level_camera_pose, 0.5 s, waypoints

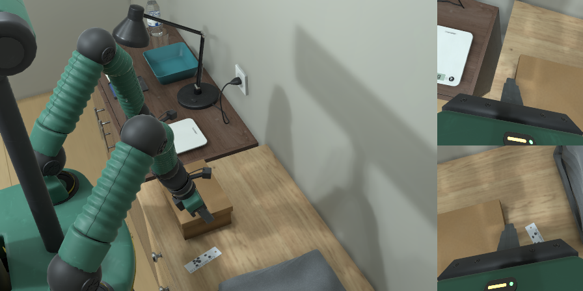R -114 1266 1160, 36 93 13, 37 -1 -93, 0. L -211 1265 1392, 34 92 16, 39 1 -92, 0. Camera 2193, -4 65 76, 100 7 0
R471816540536593513537499407000 L447816598534592516539501408000

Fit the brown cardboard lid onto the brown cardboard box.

R473810536535593514538500407000 L446810602535593515539500408000
